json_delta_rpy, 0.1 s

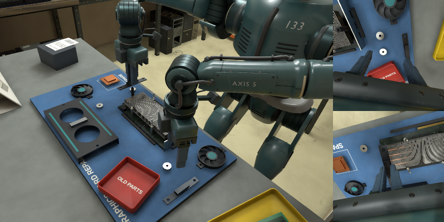R 414 -270 113, 0 0 -100, 6 100 0, 11. L 513 23 95, 0 0 -100, 51 86 1, 72. Base. Camera 833 283 544, -57 -53 -63, -71 70 5

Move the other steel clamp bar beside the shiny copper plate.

{"right": {"position": {"x": -1.3, "y": -23.4, "z": -8.3}, "rotation": {"roll": 0.1, "pitch": -0.1, "yaw": -0.2}, "grip": 0.00}, "left": {"position": {"x": -10.4, "y": -21.1, "z": 1.4}, "rotation": {"roll": 0.0, "pitch": -0.1, "yaw": -6.3}, "grip": 0.80}}
